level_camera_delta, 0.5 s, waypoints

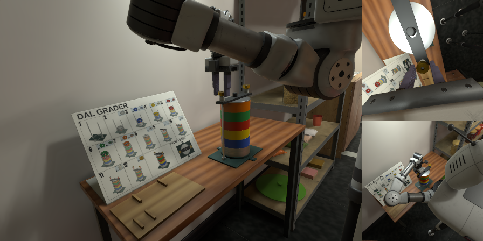R 132 133 712, -1 100 0, 61 0 -79, 36. Base. Camera 407, -3 30 95, 100 9 0

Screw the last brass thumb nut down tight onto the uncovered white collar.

R500500500500501500464 B500500500
